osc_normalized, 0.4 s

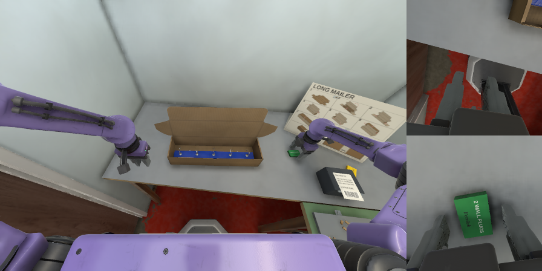R 510 -521 24, 0 0 -100, 100 3 0, 70. L 372 243 182, 0 0 -100, -3 -100 0, 28. Base. Head 0 53. Camera 125 0 686, 60 0 -80, 0 -100 0

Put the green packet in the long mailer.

[0.001, 0.000, -0.029, 0.000, 0.000, 0.000, -0.48, 0.000, 0.000, 0.000, 0.000, 0.000, 0.000, 0.40, 0.000, 0.000, 0.000, 0.000, 0.000]
